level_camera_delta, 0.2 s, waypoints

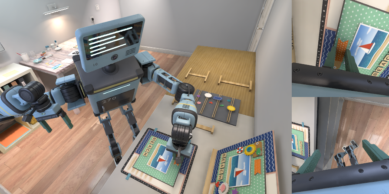R -453 573 504, 21 97 -13, -98 22 4, 110. L 109 759 430, 0 100 1, -90 0 43, 23. Base. Camera 819, -4 63 77, 100 7 0

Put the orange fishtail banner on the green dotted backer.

R500500500 L494523493499504499498 B500500500
